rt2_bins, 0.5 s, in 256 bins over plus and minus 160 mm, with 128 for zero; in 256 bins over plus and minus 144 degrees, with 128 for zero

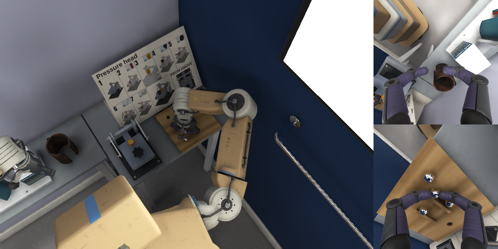R 402 -331 842, 0 0 -100, 64 77 0, 13, tips 0 -16 130, 0 14 131. L 402 215 1023, 0 -1 -100, 59 81 0, 27, tips 0 22 130, 0 -22 131. Base. Camera -76 -118 2080, 37 -17 -91, -42 -91 0

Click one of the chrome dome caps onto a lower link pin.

0 131 136 148 128 128 128 255 128 132 127 128 123 126 128 128 128 128 128 128 202 128 128 128 128 128 128 128 128 128
